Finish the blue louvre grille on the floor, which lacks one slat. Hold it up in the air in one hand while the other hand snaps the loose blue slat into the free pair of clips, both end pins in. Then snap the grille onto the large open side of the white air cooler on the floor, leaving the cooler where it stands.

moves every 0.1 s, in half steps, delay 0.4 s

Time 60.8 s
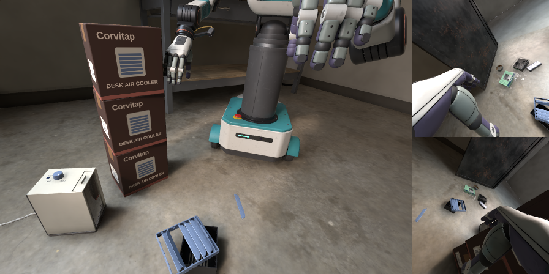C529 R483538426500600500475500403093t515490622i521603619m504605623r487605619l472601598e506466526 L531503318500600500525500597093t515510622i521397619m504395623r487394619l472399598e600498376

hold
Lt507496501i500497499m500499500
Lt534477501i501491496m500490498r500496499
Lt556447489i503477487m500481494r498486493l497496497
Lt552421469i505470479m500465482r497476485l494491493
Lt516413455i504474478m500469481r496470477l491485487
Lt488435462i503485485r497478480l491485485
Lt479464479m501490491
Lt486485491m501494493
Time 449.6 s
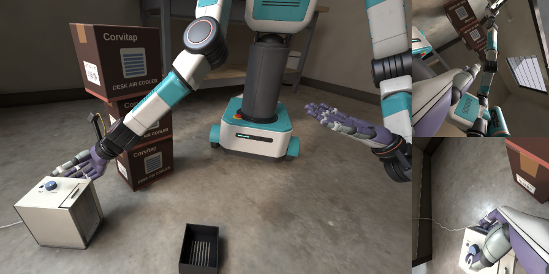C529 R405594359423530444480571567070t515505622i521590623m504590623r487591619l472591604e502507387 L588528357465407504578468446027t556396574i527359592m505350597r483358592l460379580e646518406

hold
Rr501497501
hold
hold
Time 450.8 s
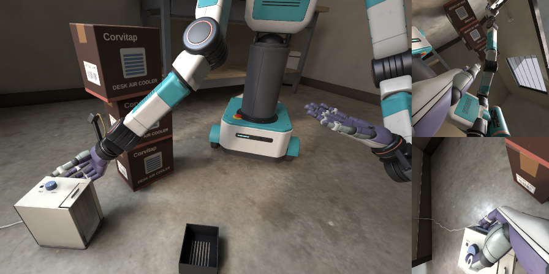C529 R405595359423530444480571567070t515505622i521590623m504590623r488591620l472591604e502507388 L588528357465407504578468446027t556396574i527359592m505350597r483358592l460379580e646518406

Rr500497500
R500502500
hold
Rr500499499
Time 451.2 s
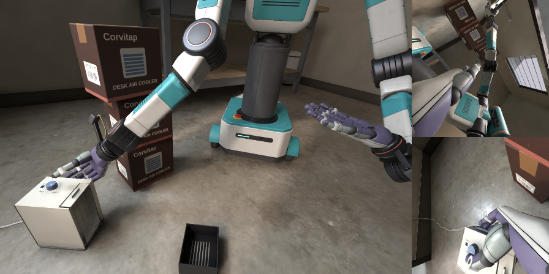C529 R406596359423530444480571567070t515505622i521590623m504590623r487590620l472591604e502508389 L588528357465407504578468446027t556396574i527359592m505350597r483358592l460379580e646518406

hold
Rr500500499
Rr500501500
Rr501500500
Rr501501501
R500500503r500501501
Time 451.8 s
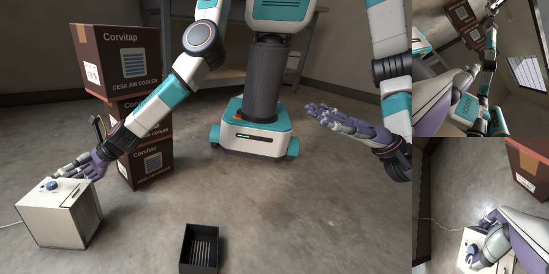C529 R405596359423530444480571567070t515505622i521590623m504590623r488589619l472591604e501509389 L588528357465407504578468446027t556396574i527359592m505350597r483358592l460379580e646518406

R499500507501500498500i500501500r500502501l500501500
R499496510506500500500t500498500i500502500m500502500r500503500l500502499
R500490506508500499500t500499500i500501500m500501500r500501500l500501500
R503480503511498496500t500496500i500503499m500504500r500503500l500503499
R503468497514496496500t500499500i500501500m500501500r499500500l500501500
R505460491517496496500t500497500i500503499m500504500r500503500l500503499
R508454488520496496500t500499500i500501500m500501500r500501500l500501500e501440448
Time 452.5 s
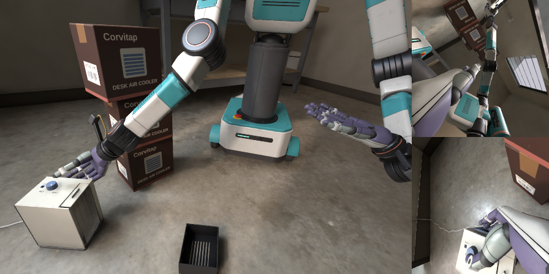C529 R405596361423532445480569569072t515504622i521591622m504591623r488592620l472592603e502507388 L588528357465407504578468446027t556396574i527359592m505350597r483358592l460379580e646518406

R510452479521494494500t500496500i500504499m500504500r500504500l500503499e495434448
R509454468519492493500t500499500i500501500m500501500r500501500l500501500e491434452
R509460460517492493500t500496500i500503499m500503500r500504500l500503499e483440461
R508466451512492492500t500499500i500501500m500501500r500501500l500501500e477444469
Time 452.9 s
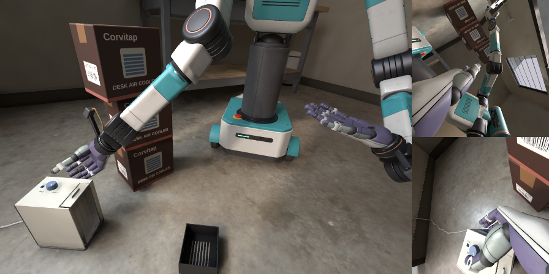C529 R406590360425539447480563575076t515502622i521593622m504593623r487593620l472593603e503500380 L588528357465407504578468446027t556396574i527359592m505350597r483358592l460379580e646518406

R505474443505492491500t500496500i500504499m500504500r500504500l500503499e469452478
R503484439499492489500t500499500i500501500m500501500r500502500l500501500e462460485
R500488436494490489500t500496500i500504499m500504500r500504500l500503498e456466493
R499492435489490488500t500499500i500501500m500501500r500501500l500501499
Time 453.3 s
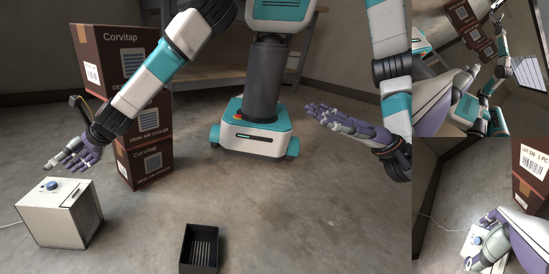C529 R409581354430550449478553582081t515499622i521595622m504596623r487596620l472595602e501486370 L588528357465407504578468446027t556396574i527359592m505350597r483358592l460379580e646518406

R496496438488490487500t500496500i500504499m500505500r500504500l500503498
R495498442485490487500t500499500i500502500m500502500r500502500l500501500
R494502449484492488500t500496500i500504499m500505500r500503500l500502499
R494504455482492490500t500498500m500501500r500501500l500502499
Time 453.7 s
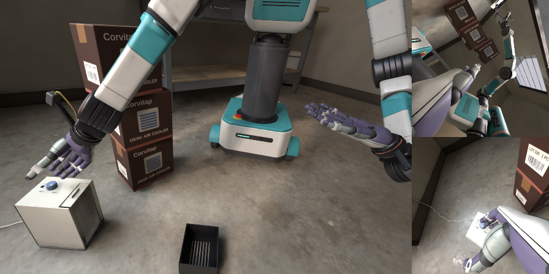C529 R410577339439556444476555580089t515495622i521599621m504599623r487601620l472598600e491475367 L588528357465407504578468446027t556396574i527359592m505350597r483358592l460379580e646517406

R495508463482492490500t500496499i500504498m500504499r500504499l500503498
R494508468484494488500m500501500r500502499
R494510473487494491500t501496498i500503498m500504498r500504498l500503498
R494510479487496494500t501493497i500506497m500507497r500506496l500505497
